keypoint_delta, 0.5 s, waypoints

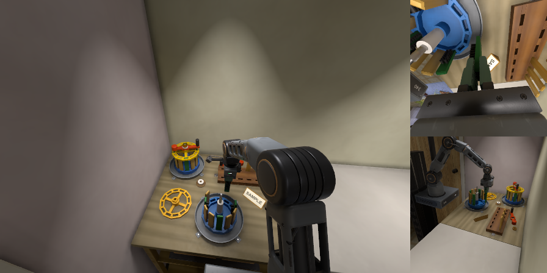R 114 580 463, 0 100 0, 11 0 99, 8. Base. Camera 769, 0 59 81, 100 0 0

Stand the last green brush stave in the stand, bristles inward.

R465519474499501507497501491 B500500500
